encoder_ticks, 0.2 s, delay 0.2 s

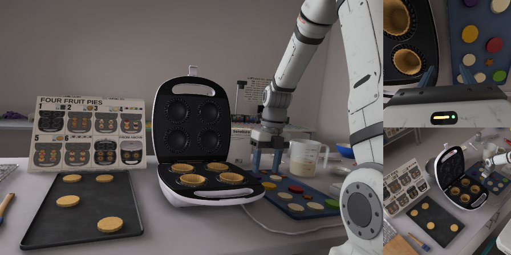R joints 19 20 116 2 42 -17, 499 -148 102, 5 1 -100, -7 -100 -1, 60. Torso joints 531. Base. Camera -102 352 327, 92 -37 -15, -36 -93 7
2268,2271,3372,2070,2521,1858,60,531,0,0,2048

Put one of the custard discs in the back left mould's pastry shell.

2368,2341,3343,2056,2504,1774,56,531,0,0,2048
